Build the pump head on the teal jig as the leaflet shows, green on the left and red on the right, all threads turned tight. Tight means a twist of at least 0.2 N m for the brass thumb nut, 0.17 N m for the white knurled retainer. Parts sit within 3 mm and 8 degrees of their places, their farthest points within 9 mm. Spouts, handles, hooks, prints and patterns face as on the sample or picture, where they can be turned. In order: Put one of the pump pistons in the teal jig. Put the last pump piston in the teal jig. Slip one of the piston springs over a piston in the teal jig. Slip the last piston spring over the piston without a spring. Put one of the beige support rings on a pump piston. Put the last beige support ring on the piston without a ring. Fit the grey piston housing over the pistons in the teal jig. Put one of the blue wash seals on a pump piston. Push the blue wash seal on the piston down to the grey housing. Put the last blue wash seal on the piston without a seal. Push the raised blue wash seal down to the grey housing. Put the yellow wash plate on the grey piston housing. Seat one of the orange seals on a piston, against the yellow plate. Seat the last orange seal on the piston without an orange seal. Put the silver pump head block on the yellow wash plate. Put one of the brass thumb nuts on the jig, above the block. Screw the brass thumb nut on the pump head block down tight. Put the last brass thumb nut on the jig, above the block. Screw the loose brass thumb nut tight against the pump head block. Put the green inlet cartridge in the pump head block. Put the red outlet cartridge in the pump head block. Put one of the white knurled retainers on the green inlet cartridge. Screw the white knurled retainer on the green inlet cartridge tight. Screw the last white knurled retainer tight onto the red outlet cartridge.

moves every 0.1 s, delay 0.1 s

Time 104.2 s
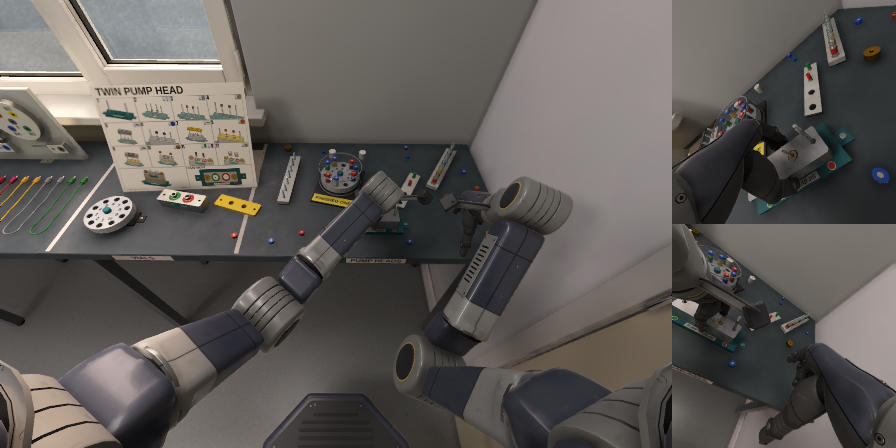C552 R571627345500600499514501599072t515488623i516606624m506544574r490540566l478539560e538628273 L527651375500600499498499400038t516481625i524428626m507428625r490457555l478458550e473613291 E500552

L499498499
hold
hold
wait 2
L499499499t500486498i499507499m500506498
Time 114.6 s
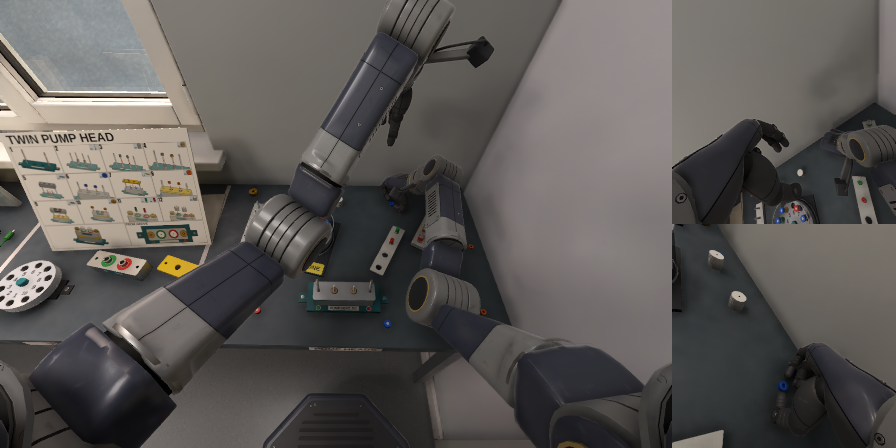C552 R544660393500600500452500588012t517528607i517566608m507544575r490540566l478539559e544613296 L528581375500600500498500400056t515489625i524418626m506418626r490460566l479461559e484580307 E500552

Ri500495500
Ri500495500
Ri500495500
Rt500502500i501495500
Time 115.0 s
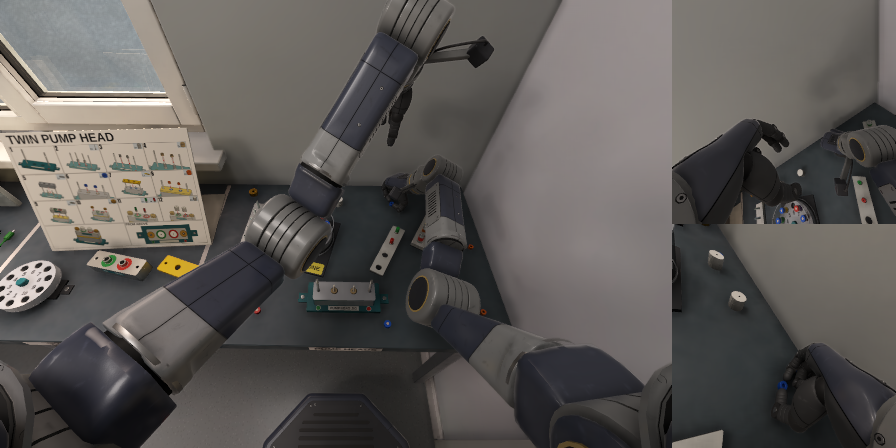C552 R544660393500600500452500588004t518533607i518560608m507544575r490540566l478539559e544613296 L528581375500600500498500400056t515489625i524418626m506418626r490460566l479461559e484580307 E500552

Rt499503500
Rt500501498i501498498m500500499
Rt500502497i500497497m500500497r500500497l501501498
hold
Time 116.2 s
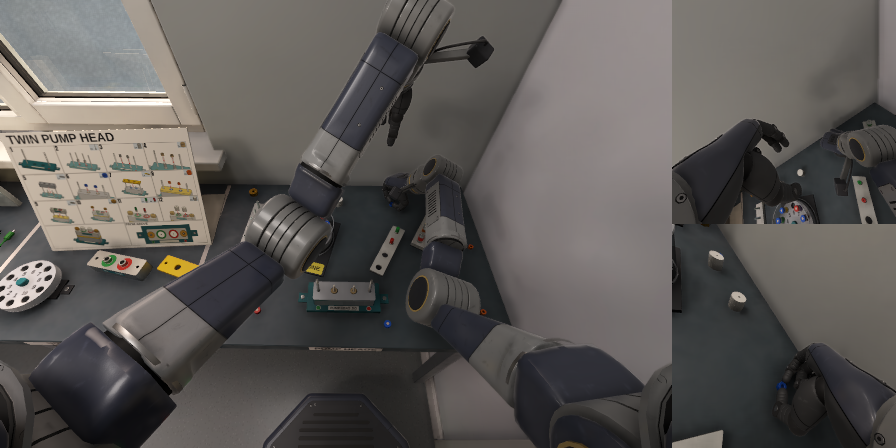C552 R544660393500600500452500588002t518533607i518557608m507544567r490540559l479540554e544613296 L528581375500600500498500400056t515489625i524418626m506418626r490460566l479461559e484580307 E500552

Re513502499
hold
hold
hold
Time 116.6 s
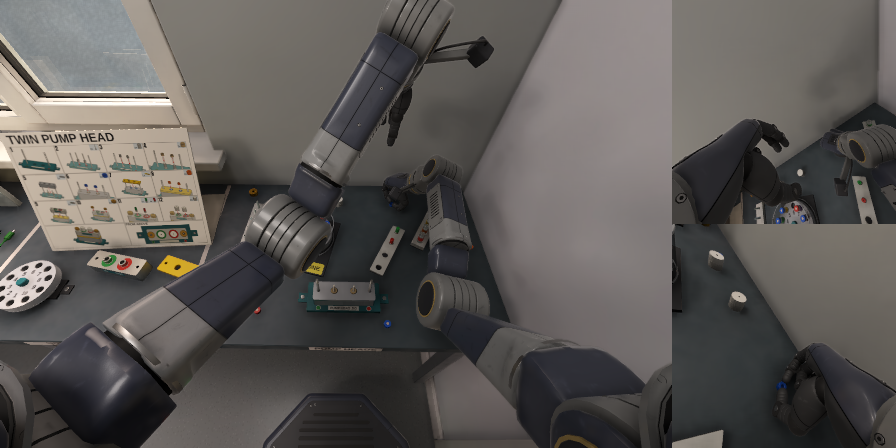C552 R544660393500600500452500588002t518533607i518557608m507544566r490541559l478540553e548614296 L528581375500600500498500400056t515489625i524418626m506418626r490460566l479461559e484580307 E500552

R499490498
R498480495500499500500
R492475488501497500500
R486477478500494500500
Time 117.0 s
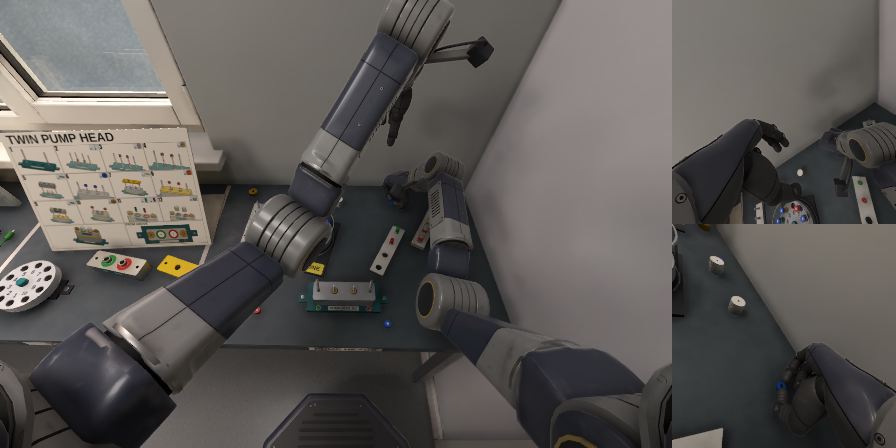C552 R543655392500600500451500587002t518533607i518557608m507544566r490541559l478540553e548615294 L528581375500600500498500400056t515489625i524418626m506418626r490460566l479461559e484580306 E500552

R481482468500492500500
R477488461500490501500
R474491456500489501500
R472491454499488500500
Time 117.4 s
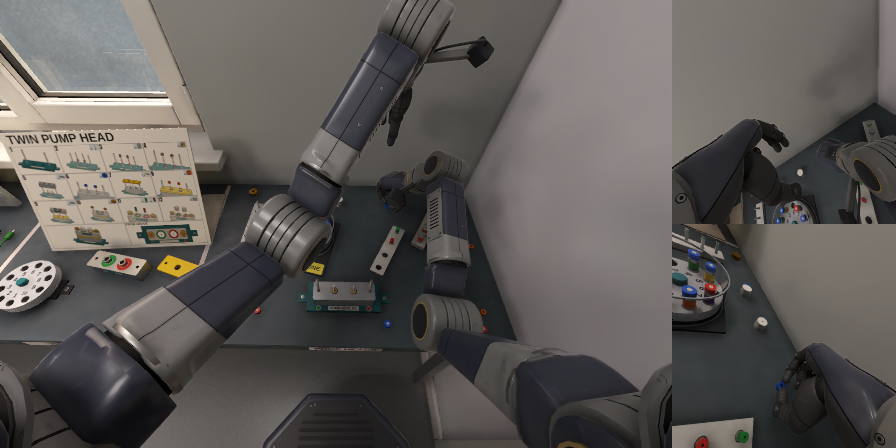C552 R536649380500600501442499581002t518533607i518557608m507544566r490541559l478540553e546620287 L528581375500600500498500400056t515489625i524418626m506418626r490460566l479461559e484580307 E500552

R472491453499488500500
R472491453500488500500
R471491453500488500500
R472491453499488500500
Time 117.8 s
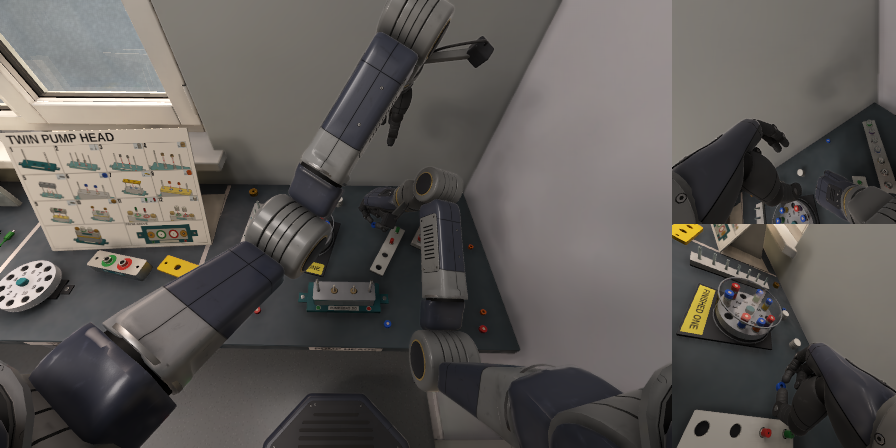C552 R524645360500600501429499570002t518533607i518557608m507544566r490541559l478540553e545628275 L528581375500600500498500400056t515489625i524418626m506418626r490460566l479461559e484580307 E500552

R472491453499488500500
R472492453499488500500
R471492453499488501500
R472491454499488501500
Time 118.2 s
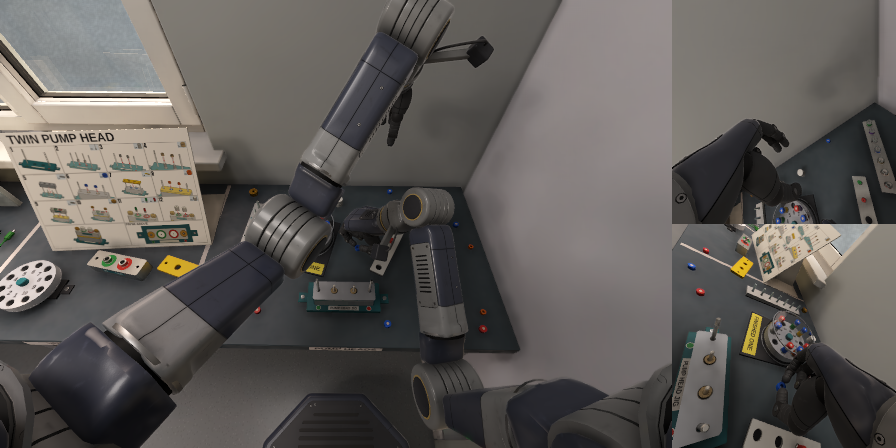C552 R511641338500600501416500554002t518533607i518557608m507544566r490541559l478540553e545632262 L528581375500600500498500400056t515489625i524418626m506418626r490460566l479461559e484580307 E500552

R475492458499489500500
R479495464499491500500
R485501476500494500500
R492507487500497500500
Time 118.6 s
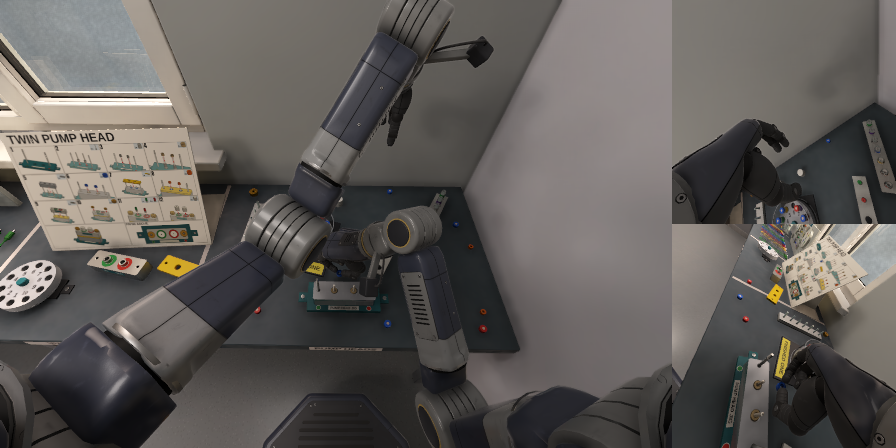C552 R501638321499600500409499541002t518533607i518557608m507544566r490541559l478540553e547634256 L528581375500600500498500400056t515489625i524418626m506418626r490460566l479461559e484580307 E500552

R497507495
hold
hold
R500499499
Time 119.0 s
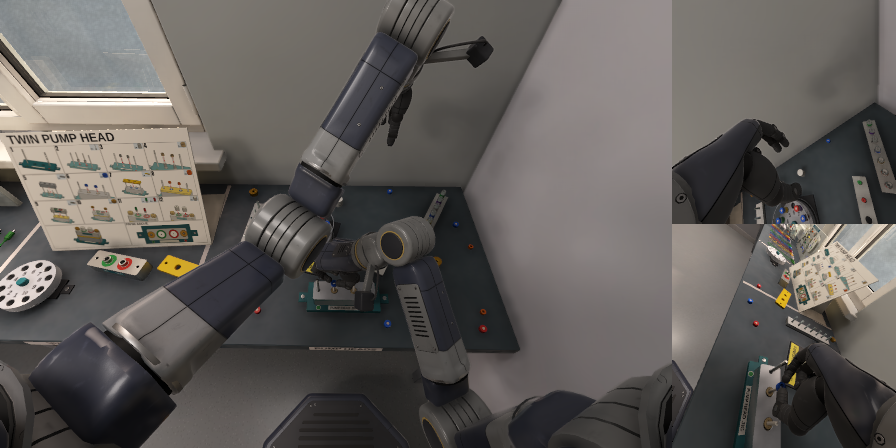C552 R500640319499600500408500540002t518533607i518557608m507544566r490541559l478540553e547634255 L528581375500600500498500400056t515489625i524418626m506418626r490460566l479461559e484580307 E500552

hold
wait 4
R499500499498500499500
R499501500497500499500
R499501500496500499500
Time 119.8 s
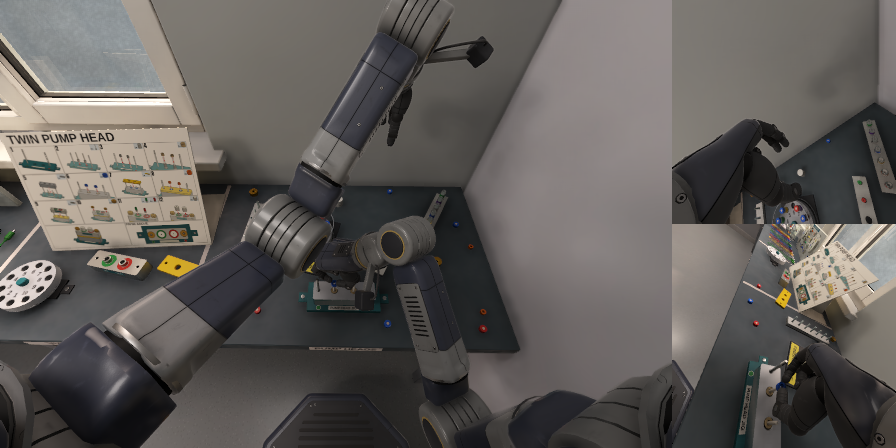C552 R500641319500600498408501540002t518533607i518557608m507544566r490541559l478540553e547634256 L528581375500600500498500400056t515489625i524418626m506418626r490460566l479461559e484580307 E500552

R499501500496500498500
R499502500496500498500
R499502500496500498500
R499502500496500498500
